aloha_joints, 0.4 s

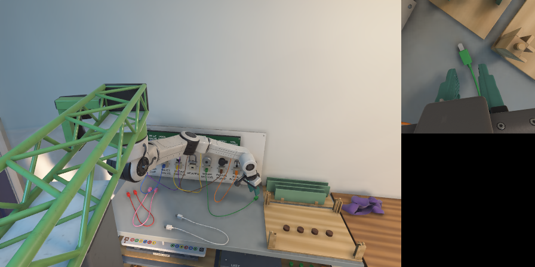R joints 26 78 108 52 -82 -51 -28, 709 -555 71, 19 -28 -94, -84 -55 0, 30. Torso joints 539. Base. Camera -387 -212 930, 91 -4 -42, -4 -100 0
[0.455, 1.367, 1.892, 0.909, -1.428, -0.884, -0.486, 0.32, 0.539, 0.000, 0.000, 0.000]

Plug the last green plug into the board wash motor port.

[0.441, 1.360, 1.904, 0.934, -1.377, -0.821, -0.530, 0.36, 0.539, 0.000, 0.000, 0.000]
